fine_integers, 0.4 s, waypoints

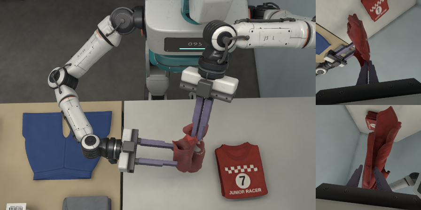R 509 -73 349, 9 99 -6, -98 8 -16, 44. L 472 -17 508, 72 -13 -68, 38 90 23, 4. Base. Camera 621 -116 1246, -29 -1 -96, 0 100 -1
50919,-7331,34944,-12672,11832,9955,4386,47183,-1703,50809,5671,22467,728,444,0,0,0

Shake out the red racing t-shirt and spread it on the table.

51070,-5922,34899,-12671,11824,9933,4086,47174,-1717,50839,5655,22462,733,0,3,-10,-5
